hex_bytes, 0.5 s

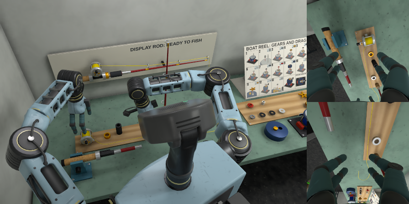R -5 832 722, 26 96 6, -25 0 97, 49, tips 19 -33 131, 19 33 131, -19 33 131, -19 -33 131. L -290 778 682, 1 100 -1, 1 1 100, 87, tips 19 51 131, 19 -52 131, -19 -52 131, -19 52 131. Base. Camera 995, 0 70 72, 100 0 0

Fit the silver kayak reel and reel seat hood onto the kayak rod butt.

81BB05B6880A7F780A7AB8007AC81080086D81280086D81280078C8128C39F2C117FA80D5F537C800800800800800800800800800800800800800800800
